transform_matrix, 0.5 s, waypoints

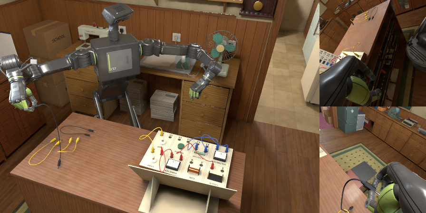R 509 -527 1146, 12 32 -94, 94 -34 0, 1, tips 20 34 106, 19 56 107, 6 45 63, -10 43 56, -22 42 51. L 456 361 935, 0 0 -100, 1 100 0, 12, tips 15 -28 125, 15 -66 126, 6 -44 75, -10 -41 65, -22 -39 60. Base. Camera 1580 -431 1827, -73 36 -58, 43 90 1
right matrix: 0.318 0.940 0.119 0.509 0.884 -0.340 0.322 -0.527 0.343 0.003 -0.939 1.146; gripper: 0.001; thumb: 0.020 0.034 0.106; index: 0.019 0.056 0.107; middle: 0.006 0.045 0.063; ring: -0.010 0.043 0.056; little: -0.022 0.042 0.051
left matrix: -1.000 0.009 -0.001 0.456 0.009 1.000 -0.004 0.361 0.001 -0.004 -1.000 0.935; gripper: 0.012; thumb: 0.015 -0.028 0.125; index: 0.015 -0.066 0.126; middle: 0.006 -0.044 0.075; ring: -0.010 -0.041 0.065; little: -0.022 -0.039 0.060
base: 0.000 0.000 0.000

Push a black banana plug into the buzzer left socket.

right matrix: 0.463 0.860 0.213 0.504 0.779 -0.510 0.365 -0.518 0.422 -0.003 -0.906 1.223; gripper: 0.000; thumb: 0.021 0.047 0.100; index: 0.021 0.047 0.102; middle: 0.006 0.044 0.064; ring: -0.011 0.043 0.056
left matrix: -1.000 0.009 0.008 0.456 0.009 1.000 -0.001 0.361 -0.008 -0.001 -1.000 0.935; thumb: 0.016 -0.027 0.125; index: 0.015 -0.066 0.125; little: -0.021 -0.039 0.060
